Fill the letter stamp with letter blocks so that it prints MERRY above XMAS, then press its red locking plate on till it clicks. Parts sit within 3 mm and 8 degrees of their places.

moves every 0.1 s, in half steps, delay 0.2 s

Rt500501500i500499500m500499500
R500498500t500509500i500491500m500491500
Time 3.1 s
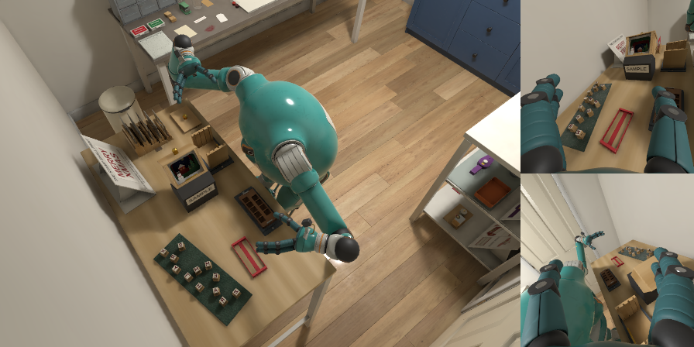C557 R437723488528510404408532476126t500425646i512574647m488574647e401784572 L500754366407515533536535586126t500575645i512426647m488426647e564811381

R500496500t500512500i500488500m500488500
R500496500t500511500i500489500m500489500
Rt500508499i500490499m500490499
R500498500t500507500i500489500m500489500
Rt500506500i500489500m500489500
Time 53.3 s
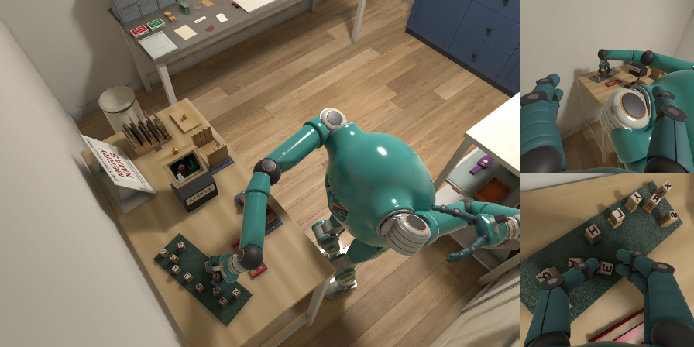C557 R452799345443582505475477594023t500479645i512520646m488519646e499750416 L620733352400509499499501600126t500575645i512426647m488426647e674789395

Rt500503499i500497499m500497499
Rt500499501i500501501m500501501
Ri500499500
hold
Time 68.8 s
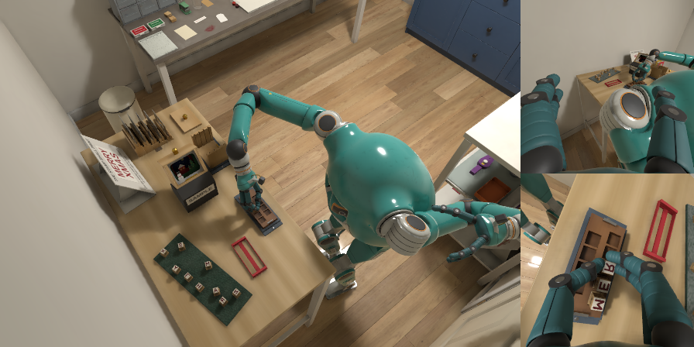C557 R487797409525583450448468421006t500488645i512506644m488516647e486758512 L620733352400509499499501600126t500575645i512426647m488426647e674789395

Rt500501499m500497499
R500502500t500499500i500501500m500501500
R500500500t500498500i500502500m500502500
R500490500t500497500i500504500m500504500
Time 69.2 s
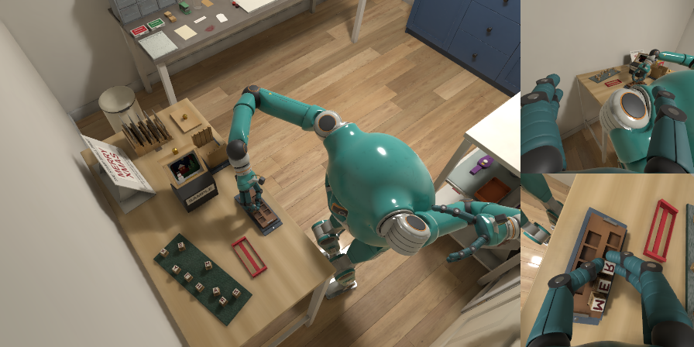C557 R487797409525583450448468421007t500487645i512506644m488517647e486758512 L620733352400509499499501600126t500575645i512426647m488426647e674789395

R500478500t500496500i500505500m500504500
R500466500t500492500i500511501m500507499
R500460498i500511502m500503500
R496472488502506500500i500510502m500501500e494482486
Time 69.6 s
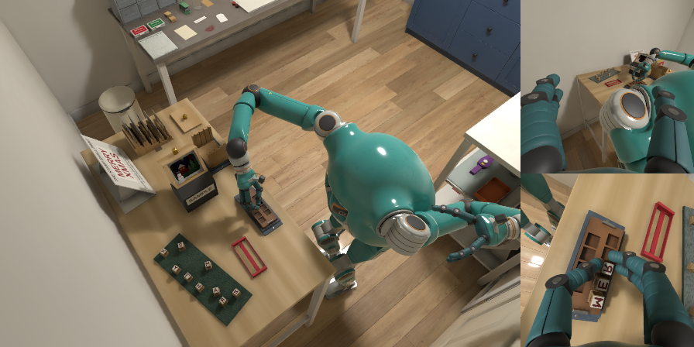C557 R487794409525583450448468421014t500484645i512510644m488520647e486757512 L620733352400509499499501600126t500575645i512426647m488426647e674789395

R492488474502512500500e490486478
R486496450504522500500t500499501
R480496428506534500500m500499500
R474496408506542500500
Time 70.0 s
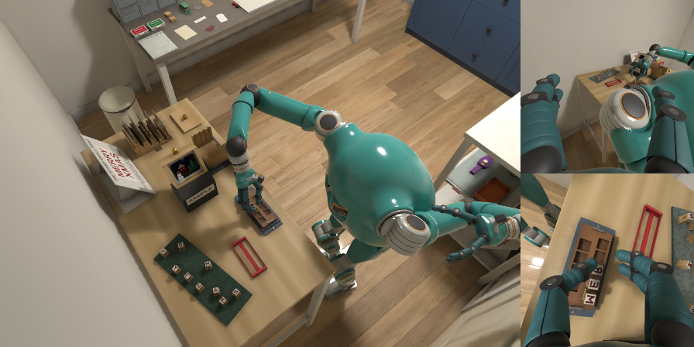C557 R486789405521584449443469424026t500478645i512521646m488523647e485754509 L620733352400509499499501600126t500575645i512426647m488426647e674789395

R470496396506548500500
R470498392506550500500
R470500394506550500500
R468504394506550498500
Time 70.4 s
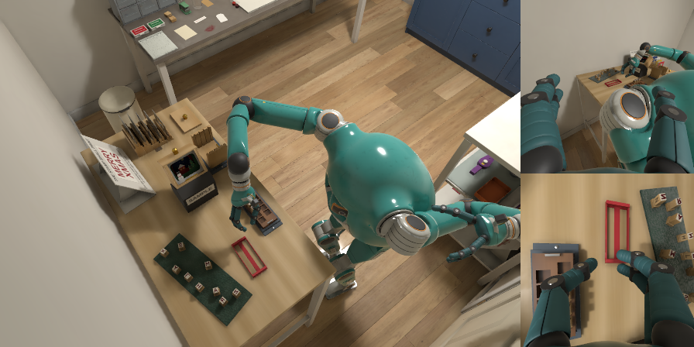C557 R480788384506586450421473445027t500477646i512521646m488522647e478752491 L620733352400509499499501600126t500575645i512426647m488426647e674789395

R468508392504550498500e507480382
R468510392504550498500
R468510392504550496500
R468516390504550496500
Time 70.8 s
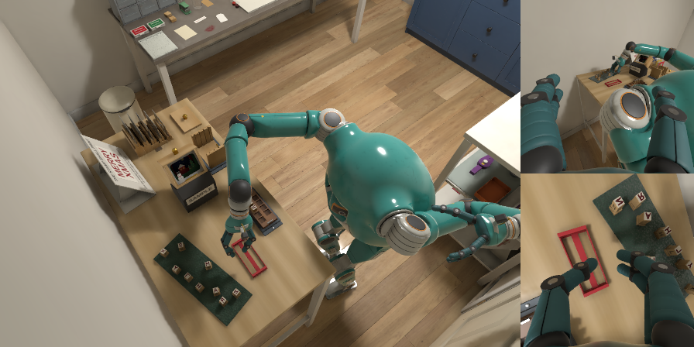C557 R472789361490588455405477477027t500477646i512521646m488522647e477748465 L620733352400509499499501600126t500575645i512426647m488426647e674789395

R468516394502550496500
R472516408502544496500
R476514422502536498500
R482512440500526500500
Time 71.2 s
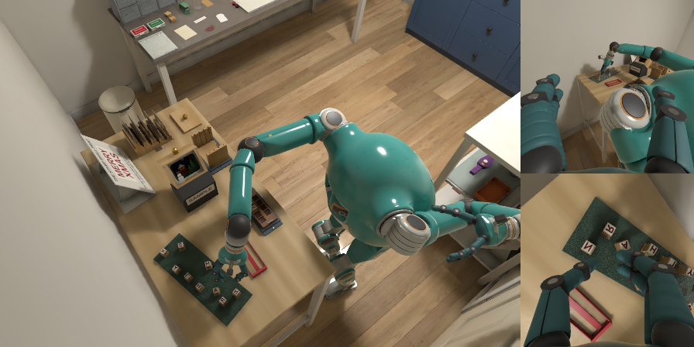C557 R465793338478591464402482512027t500477646i512521646m488522647e485746436 L620733352400509499499501600126t500575645i512426647m488426647e673789395

R486510458498520500500
R490508478500512500500
R496504490500504500500
R498502496
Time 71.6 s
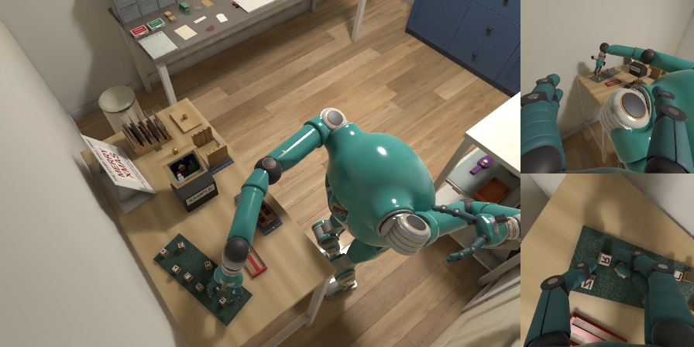C557 R461795326474591469406483530027t500477646i512521646m488522647e499748416 L620733352400509499499501600126t500575645i512426647m488426647e673789395

hold
hold
R498506496500502500500
R498514494
R500520494498500500500
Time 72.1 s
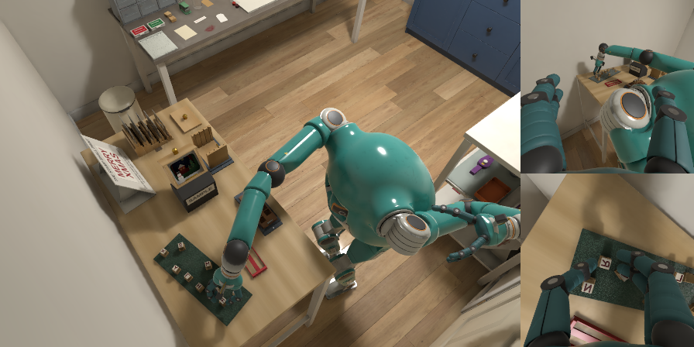C557 R461796325473591469406483531027t500477646i512521646m488522647e502748413 L620733352400509499499501600126t500575645i512426647m488426647e674789395

R498522498
R498514500
R500506500
hold
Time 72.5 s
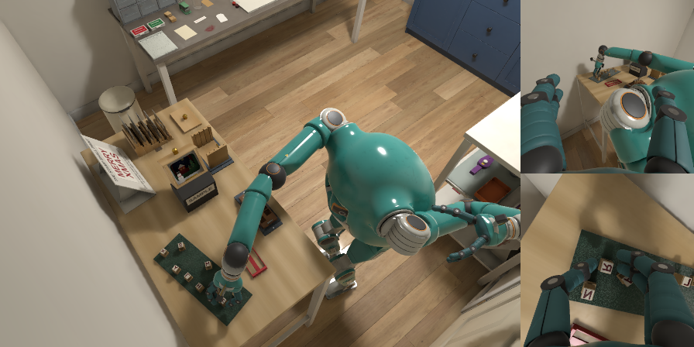C557 R460799324473591469407484532027t500477646i512521646m488522647e502750412 L620733352400509499499501600126t500575645i512426647m488426647e674789395

hold
R500502500
hold
hold
hold
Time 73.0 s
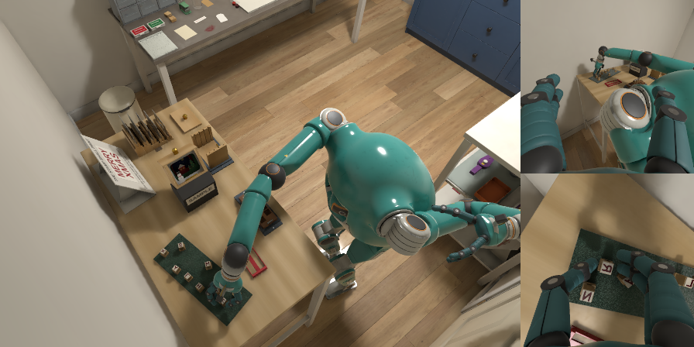C557 R460800324473591469407484532027t500477646i512521646m488522647e502751412 L620733352400509499499501600126t500575645i512426647m488426647e674789395

Rt500506500i500493501m500495500
R502502500502498498500i500490501
Rt500506500i500495500m500495500
R500502500500500500500t500506500i500494500m500494500
Rm500495500
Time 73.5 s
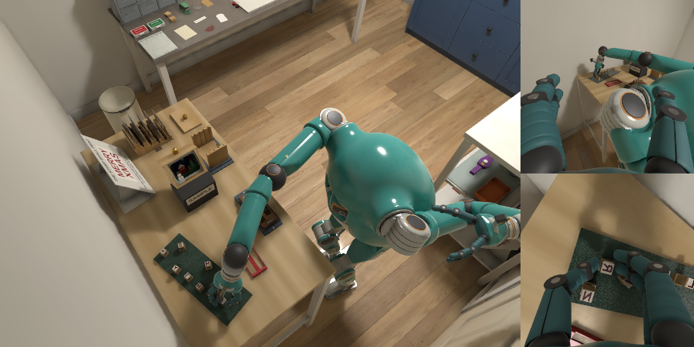C557 R460801324474592469406484531017t500482646i512515647m488518647e503751412 L620733352400509499499501600126t500575645i512426647m488426647e674789395

R498498500t500502499i500498499m500499499
R500488500t500504497i500497498m500497498
R502476500t500507496i500495497m500494497
R500460500t500508497i500495498m500493498
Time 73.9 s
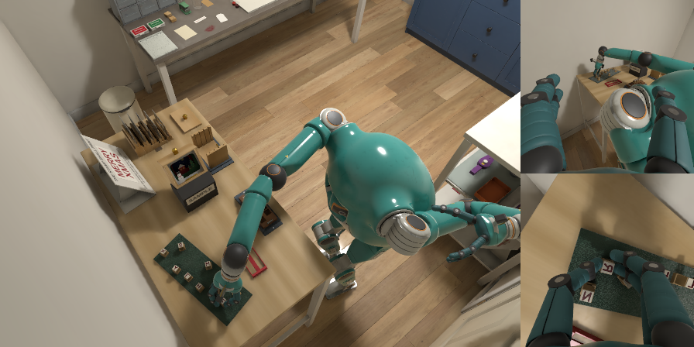C557 R460800324474591469406484531011t500485646i512512647m488516647e503751412 L620733352400509499499501600126t500575645i512426647m488426647e673789395

R500452502
R504466510500496502500t500506498m500492497
R508482522500490502500m500491497
R512492538500482504500i500499500
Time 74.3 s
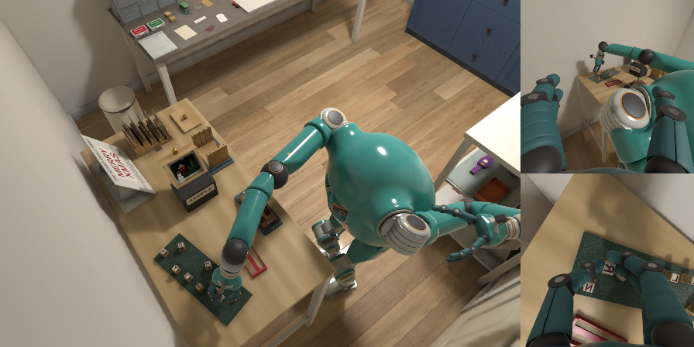C557 R461792325474591469406484531006t500488644i512507644m488517647e504747411 L620733352400509499499501600126t500575645i512426647m488426647e673789395

R518492552498476506500
R522492562498472506500
R526488576498466508500
R530488588498460508500
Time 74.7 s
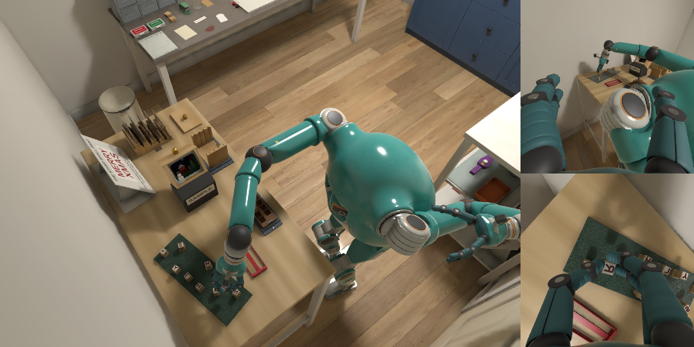C557 R464790334475590464404480517006t500488644i512506644m488516647e492745426 L620733352400509499499501600126t500575645i512426647m488426647e674789395

R534488598496456508500
R538492602496454510500
R538494604494452510500
R536494604492452508500
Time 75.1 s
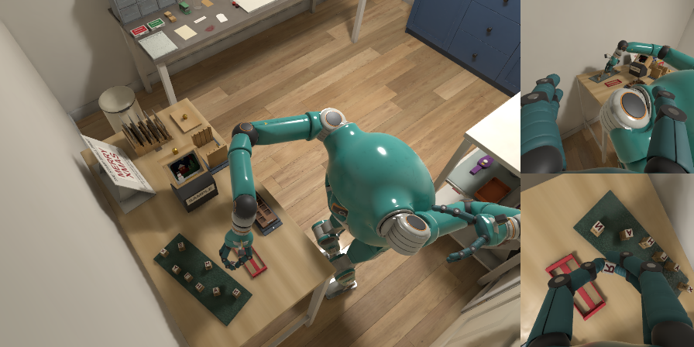C557 R471787353480587455405472488006t500488644i512506644m488516647e480744451 L620733352400509499499501600126t500575645i512426647m488426647e674789395

R536498606492452506500
R536500606492450506500
R536502604490450506500t500505499m500490497
R536504602490452506500
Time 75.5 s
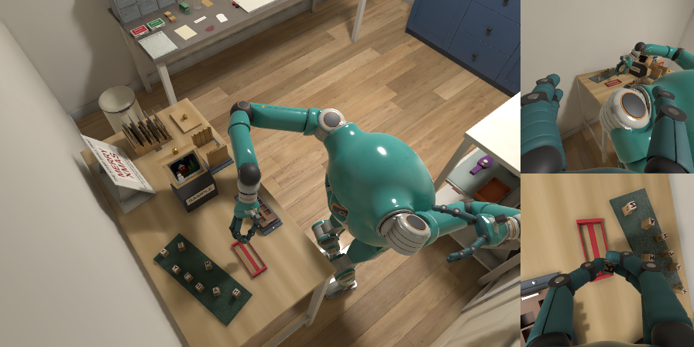C557 R480786377492583444417463458006t500488644i512506644m488516647e477747479 L620733352400509499499501600126t500575645i512426647m488426647e674789395

R532506594490456504500
R526506580492462502500e540504594
R518506558494472502500e532502564
R512506538494480500500e524504544
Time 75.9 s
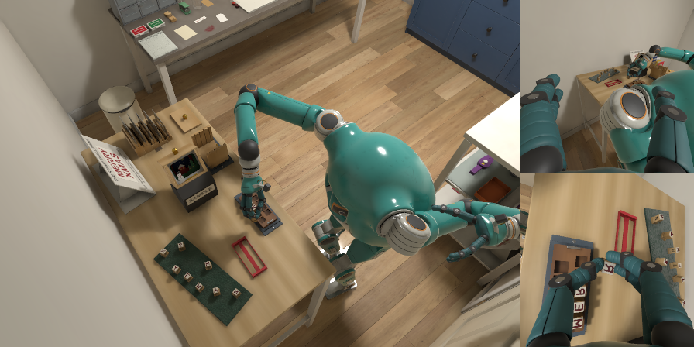C557 R488787398508578438437456436006t500487645i512506644m488516647e483751506 L620733352400509499499501600126t500575645i512426647m488426647e674789395

R508510522498488500500e512506520
R502510510
R500518502
R498520500
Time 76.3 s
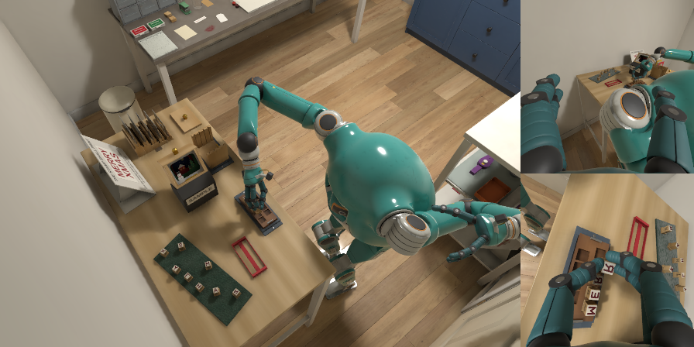C557 R491788406515576437447453430006t500487645i512506644m488516647e489751516 L620733352400509499499501600126t500575645i512426647m488426647e674789395

R500516500
R500508500
hold
hold
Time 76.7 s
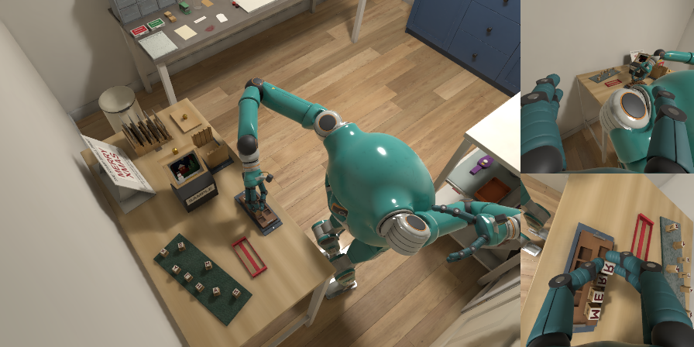C557 R491792406515576437447453430006t500487645i512506644m488516647e489753517 L620733352400509499499501600126t500575645i512426647m488426647e674789395

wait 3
R500508498500496500500
R500514498502494502500
R498514498
R498510500
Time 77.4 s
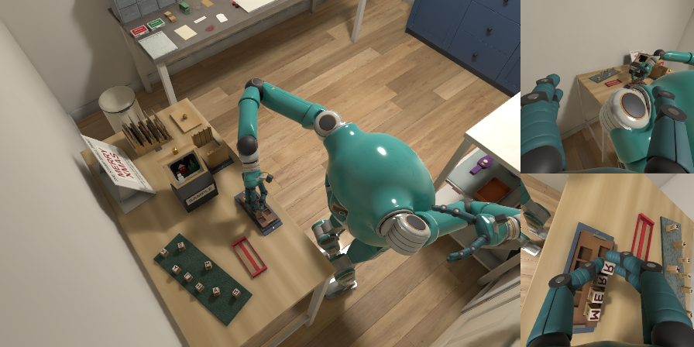C557 R491793406516576438447453429006t500487645i512506644m488516647e489754516 L620733352400509499499501600126t500575645i512426647m488426647e674789395

R502508506
R502504508504500500500
R500502502514500500500
R500504492526500498500
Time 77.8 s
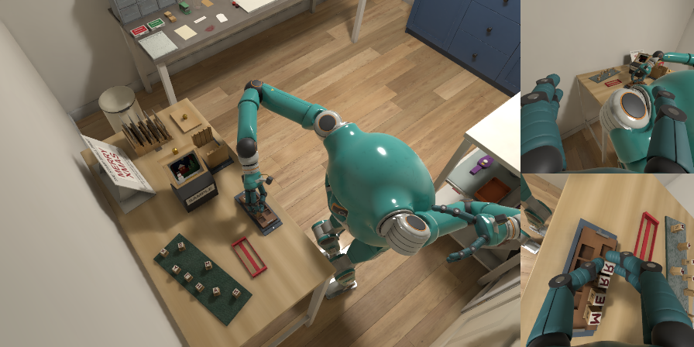C557 R491795406516577438449453428006t500487645i512506644m488516647e489755516 L620733352400509499499501600126t500575645i512426647m488426647e674789395

R500506486532502498500
R500504486530502500500
R500502492518500500500
hold
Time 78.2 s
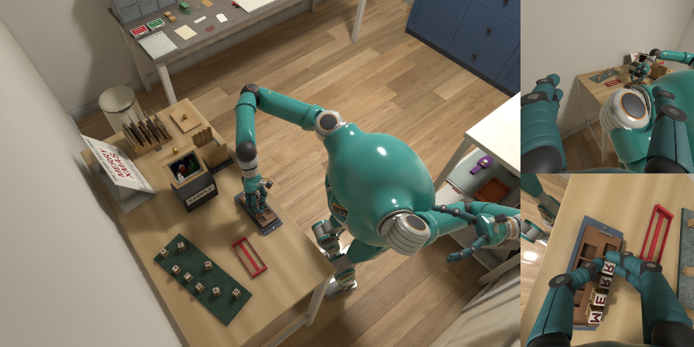C557 R491796405517586452448466421006t500487645i512506644m488516647e484753507 L620733352400509499499501600126t500575645i512426647m488426647e674789395

hold
hold
hold
R500500500t500504498m500492497
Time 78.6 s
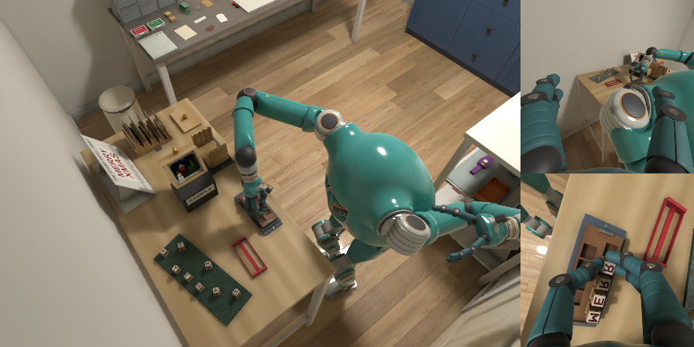C557 R491797404517590459448473419006t500487645i512506644m488516647e482752502 L620733352400509499499501600126t500575645i512426647m488426647e674789395

R500502500t500501499m500497499
Rt500499500i500501500m500501500
R500500500t500498500i500502500m500502500
R500490500t500497500i500504500m500504500
R500478500t500496500i500505500m500504500
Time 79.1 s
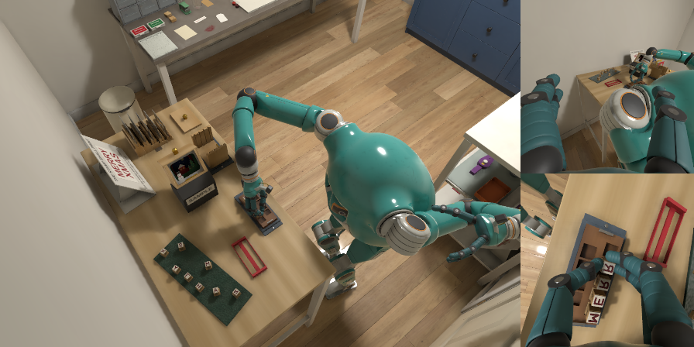C557 R491797404517590459448473419008t500486645i512506644m488517647e482752503 L620733352400509499499501600126t500575645i512426647m488426647e674789395

R500466500t500492500i500512502m500507500e502478500
R498460500i500511502m500503500
R488472496500504498500i500510502
R474490488498510498500
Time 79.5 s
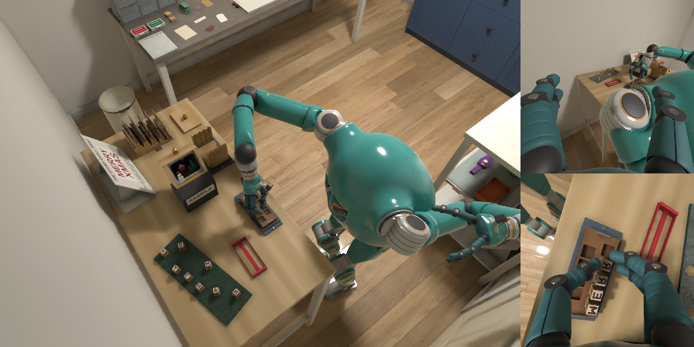C557 R491791404517590459448473419020t500480645i512514645m488522647e482750502 L620733352400509499499501600126t500575645i512426647m488426647e674789395

R450496478498520496500
R426496468498530494500
R408496460498538494500i500501500
R396496456496544496500e488500460
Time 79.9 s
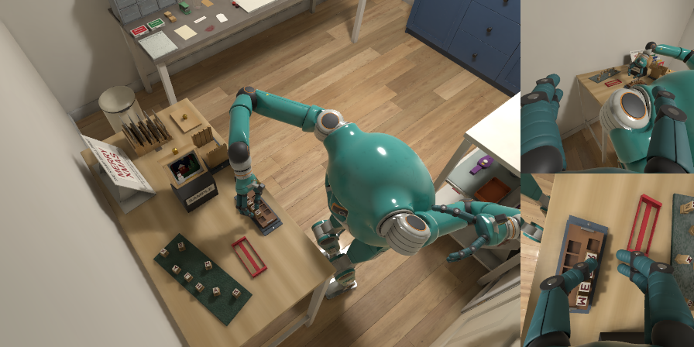C557 R483788401514589456438473426027t500477645i512521646m488523647e481749500 L620733352400509499499501600126t500575645i512426647m488426647e674789395

R394498454496546496500e490496460
R392502454494546496500e488500450
R392506452494544496500e488506444
R392508452494546498500e490506440
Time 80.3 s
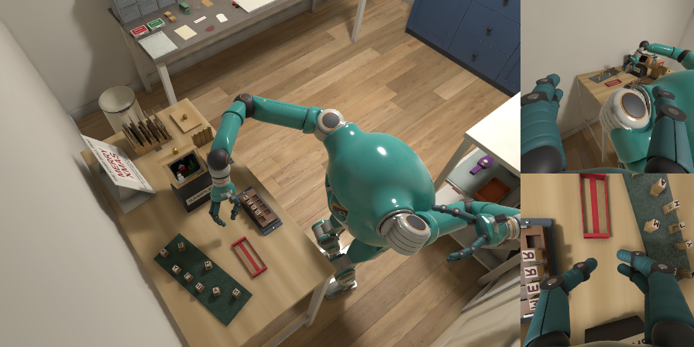C557 R460788391503587451417475450027t500477645i512521646m488522647e479749492 L620733352400509499499501600126t500575645i512426647m488426647e674789395

R392508452494546498500e494502436
R392510452492546498500
R390516452492546500500
R392516452492544500500
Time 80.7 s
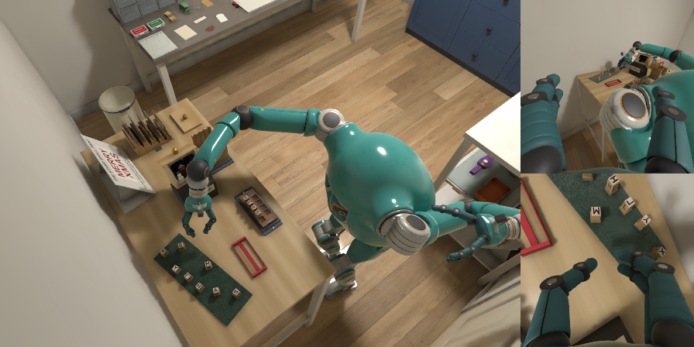C557 R435789381489585449404477482028t500477645i512521646m488522647e476750478 L620733352400509499499501600126t500575645i512426647m488426647e674789395

R404514456494540500500
R418516462494536502500
R440512472496528504500
R460508482498518502500
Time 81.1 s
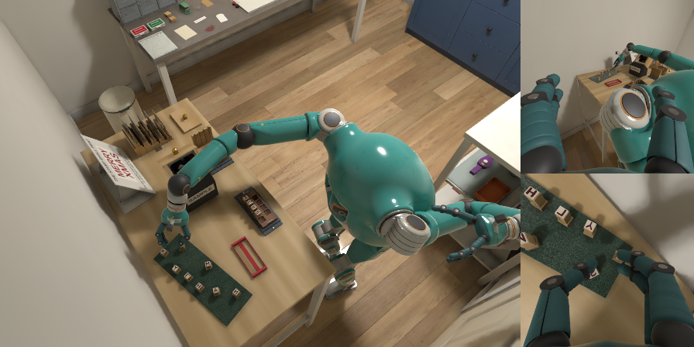C557 R413793371475583450403479514028t500477645i512522646m488522647e477752457 L620733352400509499499501600126t500575645i512426647m488426647e674789395

R478504490498510502500
R490504494
R494502500
hold
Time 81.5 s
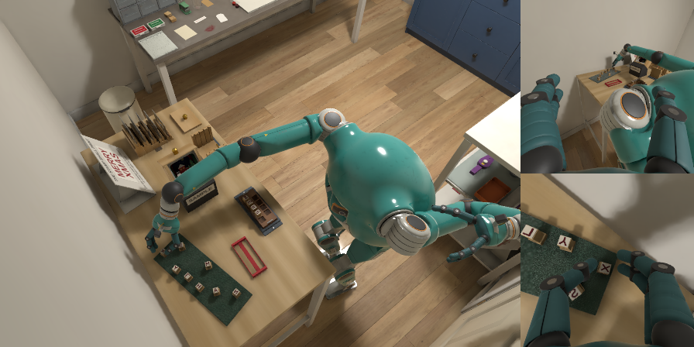C557 R405795368469582452406479526028t500477645i512522646m488522647e482753442 L620733352400509499499501600126t500575645i512426647m488426647e673789395

hold
hold
hold
R502508500500502500500
R504518502
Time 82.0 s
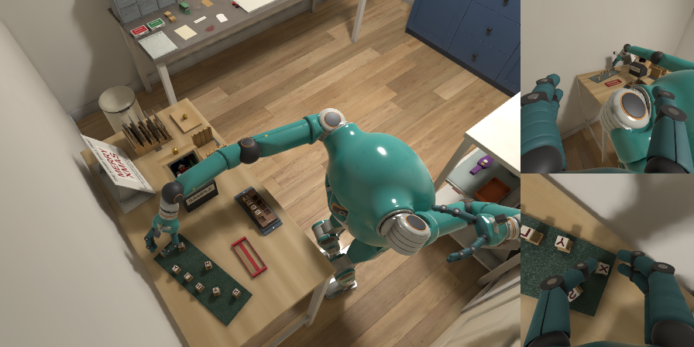C557 R404795368468582452406478526028t500477645i512522646m488522647e482753441 L620733352400509499499501600126t500575645i512426647m488426647e674789395

R504524502
R502522500500500502500
R500514498
hold
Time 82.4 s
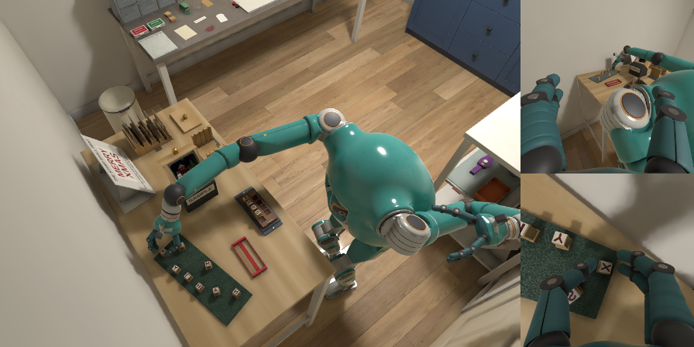C557 R405799368468582453406478527028t500477645i512522646m488522647e481755444 L620733352400509499499501600126t500575645i512426647m488426647e674789395

R500502500
hold
hold
hold
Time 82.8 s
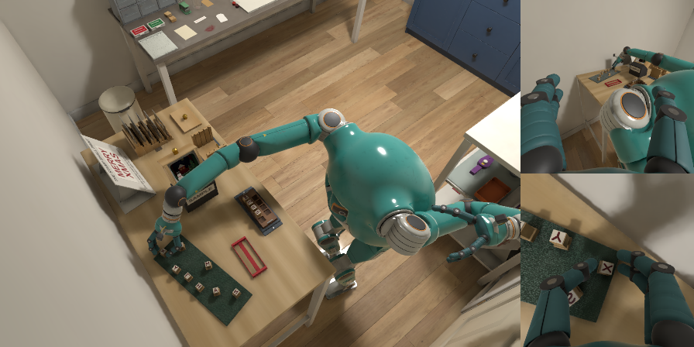C557 R405800368467582453406478527028t500477645i512522646m488522647e480756445 L620733352400509499499501600126t500575645i512426647m488426647e674789395

R500502502t500508500i500492500m500494499
R502502502500500498500t500510500i500490500
Rt500505500i500496500m500494500
Rt500505500i500495500m500495500
R500500500m500496500
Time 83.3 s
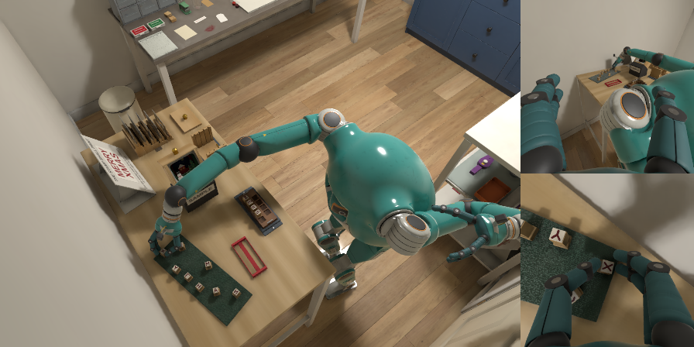C557 R405801368468582453406478527015t500484646i512515647m488518646e480756445 L620733352400509499499501600126t500575645i512426647m488426647e674789395

R500498500t500501500i500499500m500498500
R500490500t500503498i500499499m500497499
R500476500t500506497i500497498m500495498
R500460500t500508496i500495498m500493497
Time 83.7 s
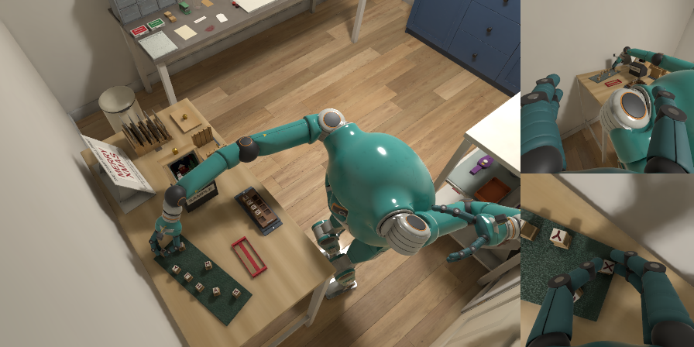C557 R405800368468582453406478527012t500485646i512513647m488516647e480756445 L620733352400509499499501600126t500575645i512426647m488426647e674789395

R502452502500498500500t500507497
R510464506502496500500m500492497
R520484514504492500500
R540492528504482502500t500505498
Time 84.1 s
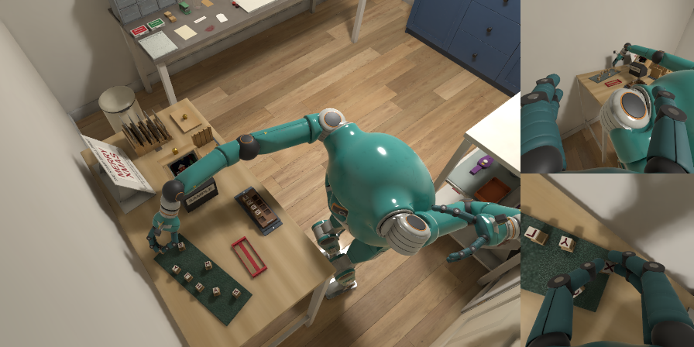C557 R406792368468582452406478525007t500488644i512509645m488516647e481752444 L620733352400509499499501600126t500575645i512426647m488426647e674789395

R558490540506474502500
R574488552508468504500
R588486556510462504500
R594488562510460504500
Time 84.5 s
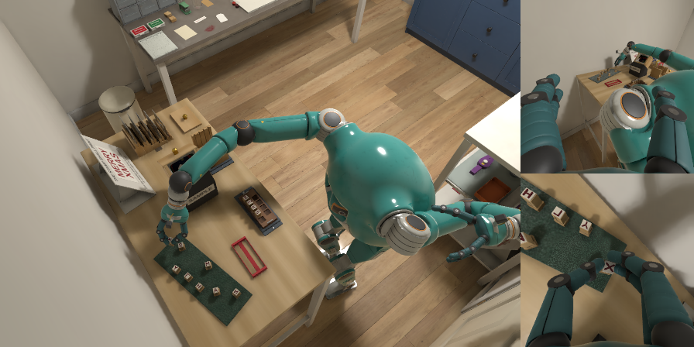C557 R416789375474583452404475510007t500488644i512508644m488516647e477750459 L620733352400509499499501600126t500575645i512426647m488426647e674789395

R594490562510460506500
R592494562510460506500
R592494560508460506500
R592496560508460506500e520488578
